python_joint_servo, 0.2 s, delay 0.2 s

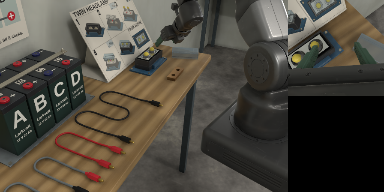R joints 29 48 89 89 7 84, 596 -267 98, 65 -22 -73, -33 -94 -1, 80. Torso joints 476. Base. Camera -95 657 585, 55 -62 -56, -75 -66 0
arm.servo_j([0.506, 0.832, 1.557, 1.549, 0.124, 1.473])
arm.gripper.move(0.080)
torso.move(0.476)
base.move(0.000, 0.000, 0.000)

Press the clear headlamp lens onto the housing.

arm.servo_j([0.648, 0.889, 1.471, 1.282, 0.430, 1.419])
arm.gripper.move(0.092)
